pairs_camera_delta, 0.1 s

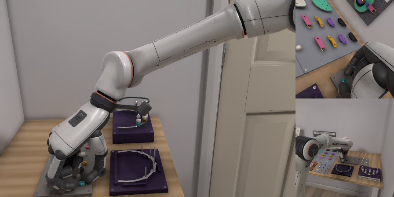R -159 206 688, -2 93 36, -81 20 -55, 9, tips 24 45 155, 25 88 156, 9 62 106, -14 57 94, -30 55 84. Base. Camera 440, 1 -93 -36

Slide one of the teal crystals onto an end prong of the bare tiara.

position x=+1 y=-2 z=+0 rotation rx=+0.0 ry=+0.0 rz=+0.0 grip=-6 thumb thumb_x=+0 thumb_y=+5 thumb_z=+0 index index_x=+1 index_y=-5 index_z=+1 middle middle_x=+0 middle_y=+0 middle_z=+0 ring ring_x=+0 ring_y=+0 ring_z=+0 little little_x=+0 little_y=+0 little_z=+0 | base forward=+0 left=+0 turn_left=+0.0
